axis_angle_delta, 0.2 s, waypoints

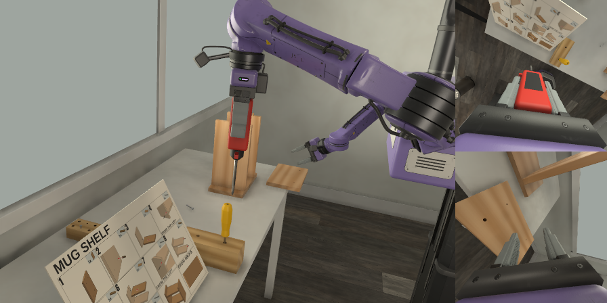R 454 -443 886, 79 -22 -57, 55 -14 82, 50. L 460 451 1243, 2 0 -100, 28 -96 1, 46. Base. Camera 236 1161 1458, 31 -89 -34, -93 -35 7

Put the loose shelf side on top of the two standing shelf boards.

right position: -6.3 -1.7 -6.5; rotation: -0.10 -0.91 0.41 21.4
left position: 0.0 -0.1 0.1; rotation: 0.54 0.84 0.03 0.3; gripper: 3.6
base: 0.0 0.0 0.0
